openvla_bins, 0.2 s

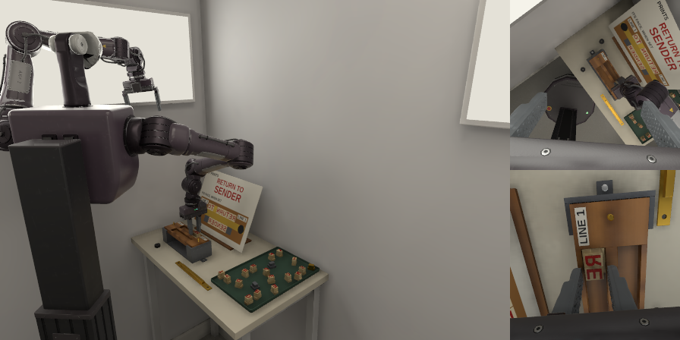R -263 263 1425, 1 96 28, -75 19 -64, 28. L -455 -250 1347, 11 91 39, 99 -12 0, 110. Base. Camera 738, -1 -96 -28

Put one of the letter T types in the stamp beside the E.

133 118 115 128 128 129 66 128 128 128 128 128 128 255 128 128 128
